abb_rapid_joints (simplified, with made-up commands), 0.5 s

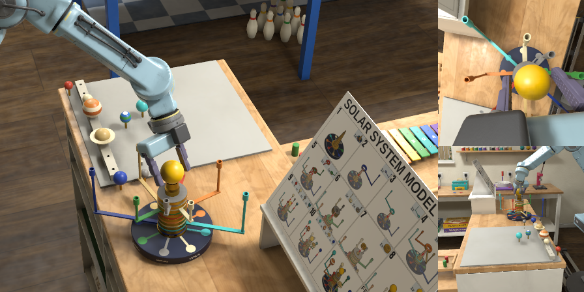R joints -18 36 -36 99 -22 40 57, 607 -153 189, 19 -49 -85, -93 -37 1, 61. Torso joints 494. Base. Camera 239 -1226 1236, 29 70 -66, 94 -35 4
MoveAbsJ [-18.3,35.9,-36.4,99.1,-22.1,39.9,56.9], v10, fine, tool0;
g_MoveTo 61.3;
Set_torso [494.3];
Set_base [0.0,0.0,0.0];

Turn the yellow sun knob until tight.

MoveAbsJ [9.1,26.9,-4.8,103.1,-14.4,36.8,8.0], v300, fine, tool0;
Set_base [-0.1,0.0,0.0];
